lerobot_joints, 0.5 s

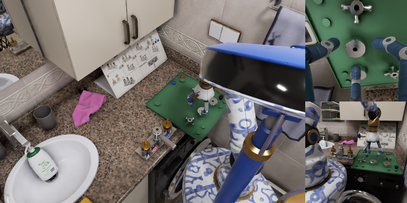R joints -29 22 -35 121 19 42 -14, 438 -9 81, 0 0 -100, 100 -7 0, 60, tips 0 -38 146, 33 19 147, -33 19 146. Torso joints 569. Base. Camera -260 428 1071, 61 -17 -77, -26 -97 1
{"j1.pos": -28.6, "j2.pos": 22.1, "j3.pos": -34.7, "j4.pos": 121.2, "j5.pos": 18.6, "j6.pos": 42.1, "j7.pos": -14.3, "grip.pos": 42, "thumb_x.pos": 0.0, "thumb_y.pos": -37.8, "thumb_z.pos": 146.5, "index_x.pos": 32.7, "index_y.pos": 18.8, "index_z.pos": 146.5, "middle_x.pos": -33.0, "middle_y.pos": 19.1, "middle_z.pos": 146.5, "t1.pos": 569.3, "forward.pos": 0.0, "left.pos": 0.0, "turn_left.pos": 0.0}

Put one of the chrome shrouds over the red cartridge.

{"j1.pos": -21.6, "j2.pos": 23.4, "j3.pos": -30.4, "j4.pos": 119.7, "j5.pos": 17.8, "j6.pos": 41.4, "j7.pos": -39.1, "grip.pos": 42, "thumb_x.pos": 0.0, "thumb_y.pos": -37.8, "thumb_z.pos": 146.4, "index_x.pos": 32.9, "index_y.pos": 18.6, "index_z.pos": 146.4, "middle_x.pos": -33.1, "middle_y.pos": 19.2, "middle_z.pos": 146.4, "t1.pos": 568.6, "forward.pos": 0.0, "left.pos": 0.0, "turn_left.pos": 0.0}
